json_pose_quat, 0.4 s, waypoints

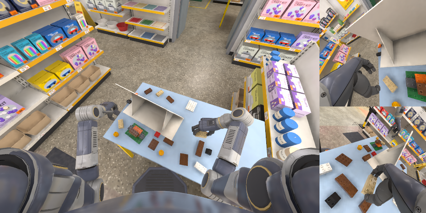R 351 -244 861, 0 -1 -100, 18 98 -1, 57, tips 15 12 124, 24 84 125, 6 84 125, -10 42 57, -22 41 51. L 461 282 893, 0 0 -100, -100 0 0, 43, tips 15 -18 124, 24 -76 125, 7 -75 125, -10 -40 66, -21 -40 59. Base. Head 0 56. Camera 103 1 1514, 56 0 -83, 0 -100 0
{"right": {"position": [0.351, -0.244, 0.861], "rotation": [0.002, -0.092, -0.996, 0.005], "gripper": 0.057, "thumb": [0.015, 0.012, 0.124], "index": [0.024, 0.084, 0.125], "middle": [0.006, 0.084, 0.125], "ring": [-0.010, 0.042, 0.057], "little": [-0.022, 0.041, 0.051]}, "left": {"position": [0.461, 0.282, 0.893], "rotation": [0.001, -0.706, 0.708, 0.000], "gripper": 0.043, "thumb": [0.015, -0.018, 0.124], "index": [0.024, -0.076, 0.125], "middle": [0.007, -0.075, 0.125], "ring": [-0.010, -0.040, 0.066], "little": [-0.021, -0.040, 0.059]}, "base": [0.000, 0.000, 0.000], "head": [0.001, 0.977]}

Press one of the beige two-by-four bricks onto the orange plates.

{"right": {"position": [0.314, -0.143, 0.861], "rotation": [0.003, -0.141, -0.990, 0.003], "gripper": 0.043, "thumb": [0.018, 0.050, 0.114], "index": [0.023, 0.064, 0.122], "middle": [0.005, 0.064, 0.120], "ring": [-0.010, 0.042, 0.056], "little": [-0.021, 0.041, 0.051]}, "left": {"position": [0.461, 0.281, 0.893], "rotation": [0.002, -0.706, 0.709, 0.000], "gripper": 0.042, "thumb": [0.015, -0.017, 0.124], "ring": [-0.010, -0.041, 0.065]}}
